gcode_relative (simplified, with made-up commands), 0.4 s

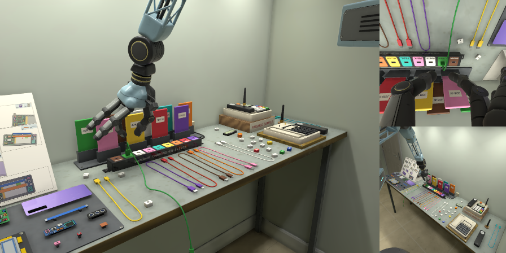R 498 706 948, 20 24 -95, -56 83 9, 27, tips 0 -26 176, 30 126 155, 0 24 178, -30 126 155. Base. Camera -398 589 1231, 95 -9 -29, -9 -100 0

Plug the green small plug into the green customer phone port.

G91 G1 X-2.1 Y-1.6 Z0.4 A0.0 B0.0 C0.0 S27.5
